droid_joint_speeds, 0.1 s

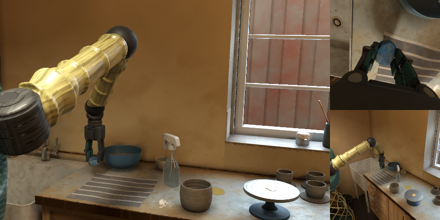R joints 114 8 35 80 -47 -51 44, 849 -23 96, -1 0 -100, 0 -100 0, 43. Torso joints 778. Camera -657 -793 609, 95 28 -17, 29 -96 2

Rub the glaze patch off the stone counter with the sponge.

[0.24, 0.34, -0.10, 0.40, -0.13, 0.06, 0.11, 0.62, -0.005]
